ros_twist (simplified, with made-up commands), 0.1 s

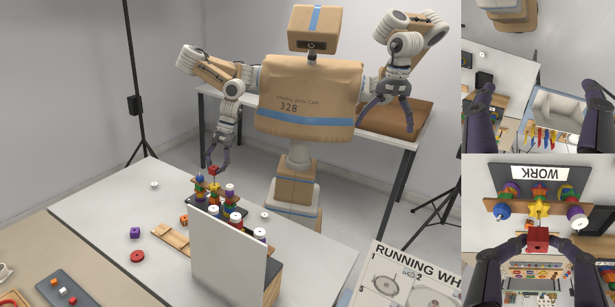R 399 -289 992, 38 -14 -91, 35 94 0, 24, tips 0 -21 146, 0 20 146. L 376 250 1237, 3 0 -100, -1 100 0, 126, tips 0 75 146, 0 -74 147. Base. Camera 1353 46 1630, -84 -24 -49, -28 96 1

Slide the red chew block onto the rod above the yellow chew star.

right_twist: {linear: {x: 0.000, y: 0.001, z: -0.027}, angular: {x: 0.01, y: 0.00, z: 0.04}}
right_gripper: {position: 0.010}
right_thumb: {thumb_x: 0.000, thumb_y: 0.000, thumb_z: 0.000}
right_index: {index_x: 0.000, index_y: 0.000, index_z: 0.000}
left_twist: {linear: {x: 0.000, y: 0.000, z: 0.000}, angular: {x: 0.00, y: 0.00, z: 0.00}}
left_gripper: {position: 0.126}
left_thumb: {thumb_x: 0.000, thumb_y: 0.000, thumb_z: 0.000}
left_index: {index_x: 0.000, index_y: 0.000, index_z: 0.000}
cmd_vel: {linear: {x: 0.000, y: 0.000}, angular: {z: 0.00}}
